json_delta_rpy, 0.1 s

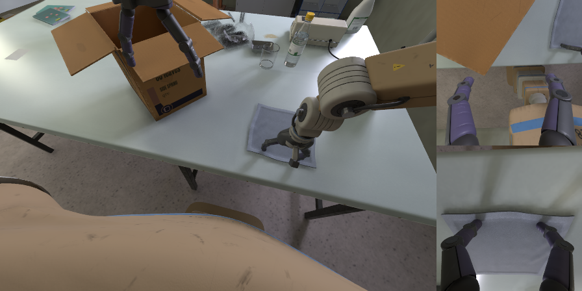R 386 -136 777, 13 -1 -99, 7 100 0, 99, tips 0 -58 146, 0 58 146. L 359 198 1063, 0 0 -100, 0 -100 0, 126, tips 0 75 146, 0 -74 147. Head 14 60. Camera 96 17 1256, 48 12 -87, 24 -97 0

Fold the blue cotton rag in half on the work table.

{"right": {"position": {"x": -12.6, "y": -1.0, "z": -0.1}, "rotation": {"roll": 0.0, "pitch": -0.1, "yaw": 0.6}}}
